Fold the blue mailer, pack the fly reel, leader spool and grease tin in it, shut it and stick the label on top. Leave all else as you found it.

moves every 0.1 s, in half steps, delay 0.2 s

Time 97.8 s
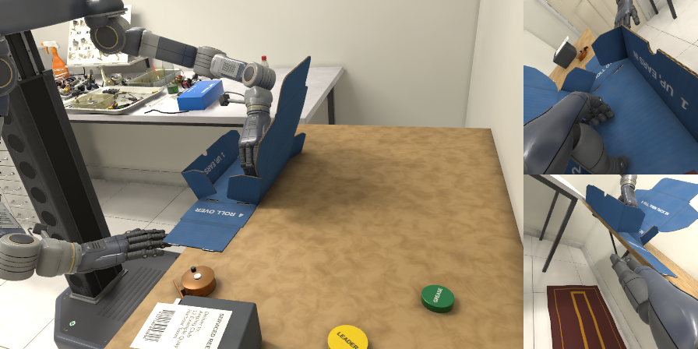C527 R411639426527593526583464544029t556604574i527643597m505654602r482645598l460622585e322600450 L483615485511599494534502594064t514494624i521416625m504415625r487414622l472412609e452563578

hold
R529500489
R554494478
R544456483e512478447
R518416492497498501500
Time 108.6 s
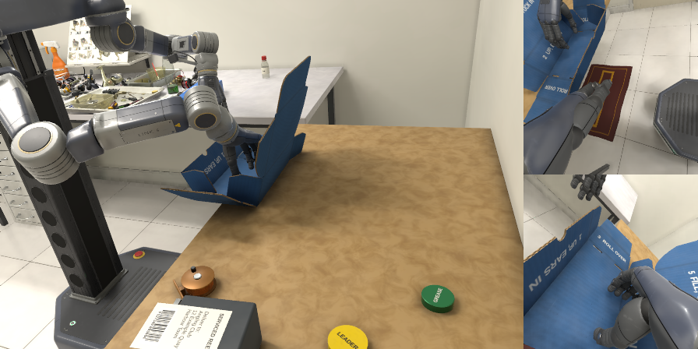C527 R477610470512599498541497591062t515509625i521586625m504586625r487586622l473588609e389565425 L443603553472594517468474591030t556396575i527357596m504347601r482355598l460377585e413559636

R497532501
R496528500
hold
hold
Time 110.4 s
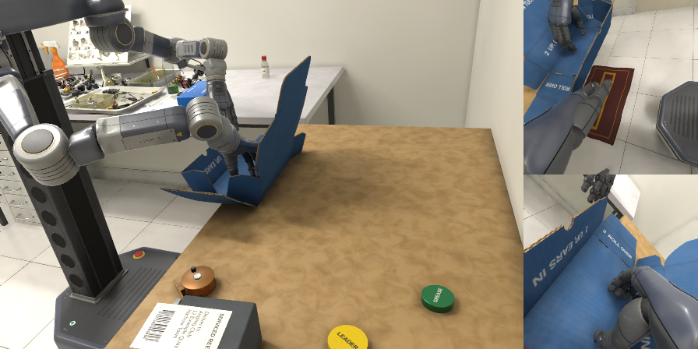C527 R477614470512599496541498591063t514507624i521586625m504584625r487586622l473588609e390566426 L449608551469594513467477592030t556396575i527357596m504347601r482355598l460377585e417561633

L534478452484466544500r500499499e539508467
L530474448491472545500m500501501r500500499e548500463
L525476448494484538500e556492458
Rt501503500 L519482451499502527500m501499499e556490454
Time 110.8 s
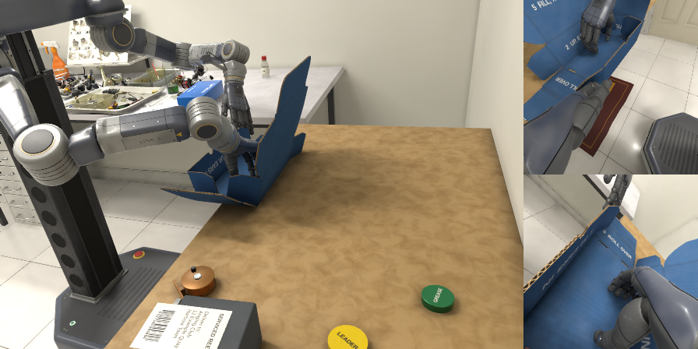C527 R477614470512599497541498591064t514506624i521586625m504585625r487586622l473588609e390566426 L457606544449586496456478587029t556396575i527357596m504348603r482355598l460377585e424565626

L514488455501516514500i501500501m501497498e556488449
L505494459500526504500e546492450
L495500465495532497500i503499499m500499499e536494456
R496526495 L484506472494532494500i503497497m500500499
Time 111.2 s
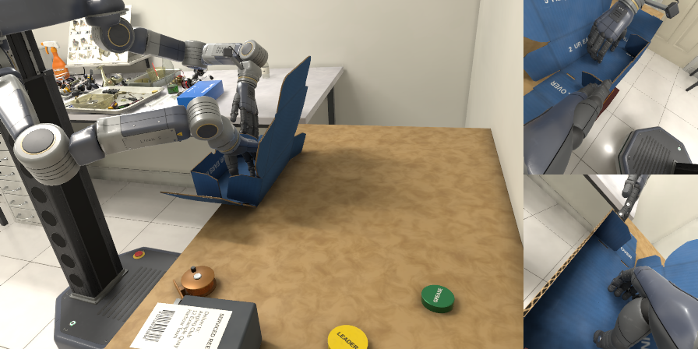C527 R477614470512599496541498591064t514506624i521585625m504585625r487586622l473588609e390566426 L461601533429570490457469584028t556396575i525359599m504348603r482356597l460377585e436563616

L476510477494524494500i504497496
L478510483493516496500m499500500
L483510490493512496500i502499499m500500501
L490508494495510497500
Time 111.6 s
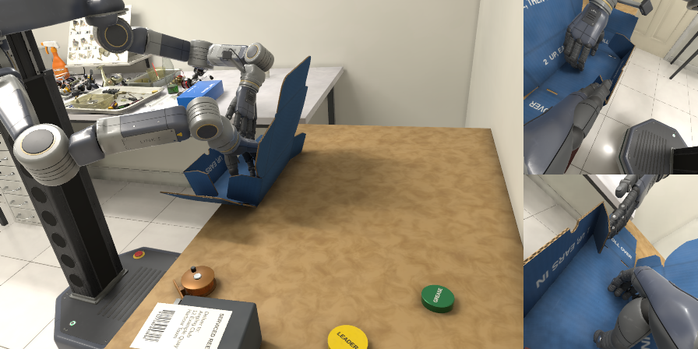C527 R477614470512599497541498591064t514506624i521586625m504585625r487586622l473588609e390566426 L459602527430571503476472593030t556396575i527356596m505346601r482356597l460377585e441563609

L498504496i501501501
L507498504499496502500
L514494512500486504500i500501501
L520494525492476509500
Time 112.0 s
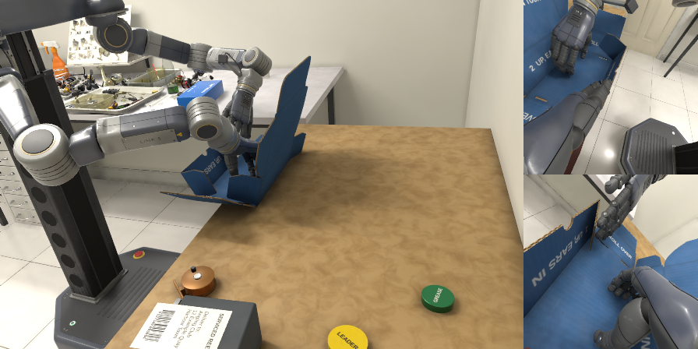C527 R477614470512599497541498591064t514506624i521586625m504585625r487586622l473588609e389566426 L456603525431573505482477596031t556396575i528355595m505346602r482356597l460377585e441565608

L528500536483468513500i499501501
L536510546474466509500i499501502e444536537
L544520552469468498500i499501501e438540532
L552526550467470488500e442544518
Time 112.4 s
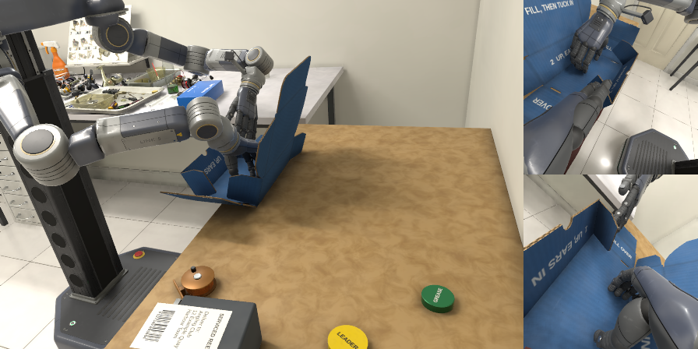C527 R477614470512599497541498591064t514507624i521586625m504585625r487586622l473588609e390566426 L461602530427568489468481593031t556396575i528356596m505346602r482356597l460377585e435568613

L560530541470472483500e454542504
L569532528480474479500e476530493
L578532517490476474500i500501500e495518488
L579534499498484467500i500497496e511508481
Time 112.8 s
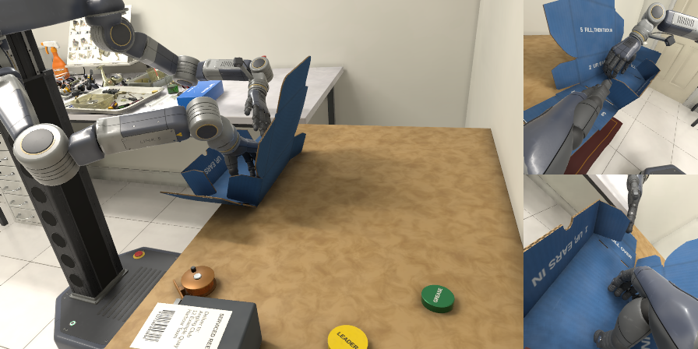C527 R477614470512599497541498591064t514506623i521586625m504585625r487586622l473588609e389566426 L472607539438565457447505585029t556396575i527359600m505346602r482356597l460377585e423577618

L576536483503490463500e522504473
L575538473507496460500
L572538470509500459500i500497496
L572534462509502459500i500501500
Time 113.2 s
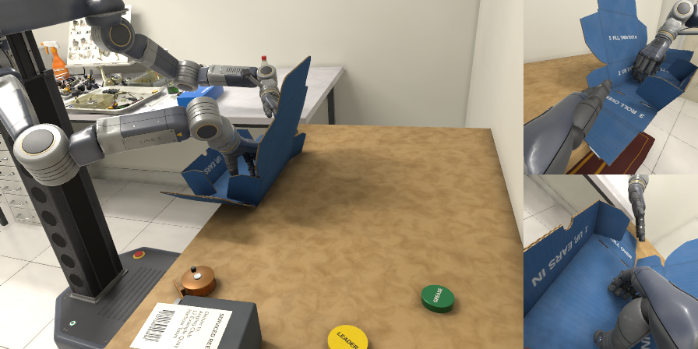C527 R477614470512599497541498591064t514506623i521586625m504585625r487586622l473588609e390566426 L490615540460575447440522577028t556396575i527360601m505346602r482356597l460377585e425580613

L570528457509500464500i500497496
L549520466507500476500
L521508484
L505500496
